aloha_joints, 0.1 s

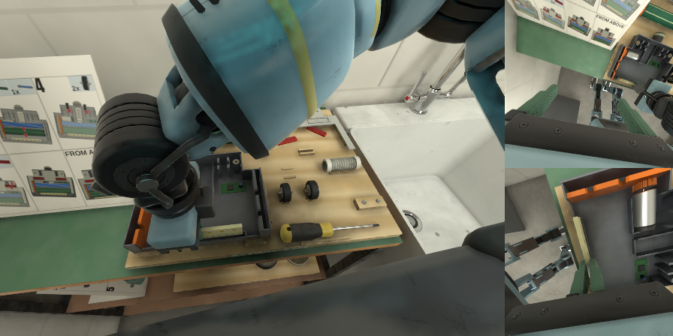R joints 149 1 -108 112 -67 65 16, 341 53 77, 0 0 -100, 100 -10 0, 6. L joints 162 58 -89 115 128 -113 65, 357 278 311, 0 0 -100, 0 -100 0, 110. Torso joints 377. Base. Head -12 52. Camera 199 -16 412, 60 -13 -79, -21 -98 0
[2.820, 1.012, -1.551, 2.001, 2.235, -1.965, 1.131, 1.00, 2.597, 0.021, -1.885, 1.948, -1.161, 1.136, 0.278, 0.05, 0.377, 0.000, 0.000, 0.000, -0.210, 0.907]

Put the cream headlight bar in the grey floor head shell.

[2.820, 1.012, -1.551, 2.001, 2.235, -1.964, 1.131, 1.00, 2.594, 0.029, -1.892, 1.967, -1.176, 1.119, 0.290, 0.00, 0.377, 0.000, 0.000, 0.000, -0.210, 0.907]
